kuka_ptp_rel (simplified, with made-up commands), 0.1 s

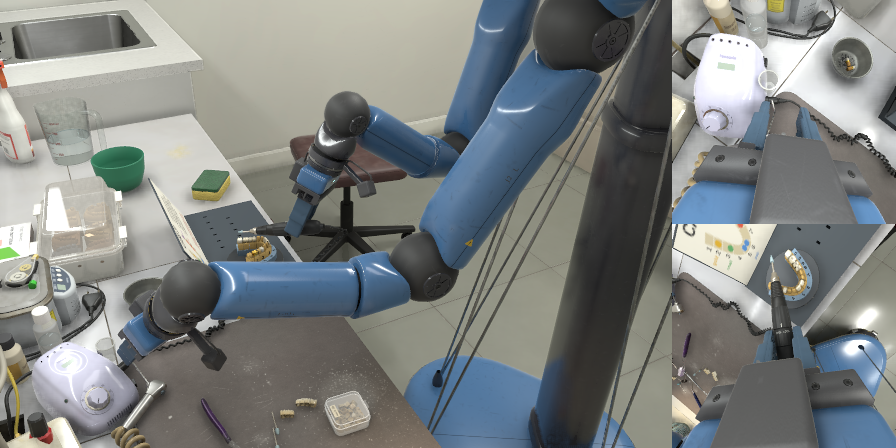R joints -41 12 114 -12 -105 52, 462 62 123, 39 9 -92, -24 -95 -19, 26. L joints 21 25 78 32 -78 -53, 670 322 62, 55 -34 -76, -53 -85 0, 40. Torso joints 612. Base. Camera 316 995 716, 7 -84 -53, -100 -8 -1

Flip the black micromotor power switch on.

R: PTP_REL {A1 -0.12, A2 -0.33, A3 0.22, A4 -0.47, A5 -0.11, A6 3.36}
R: GRIP(14.1)
L: PTP_REL {A1 0.00, A2 -0.02, A3 0.05, A4 -0.01, A5 -0.02, A6 0.01}
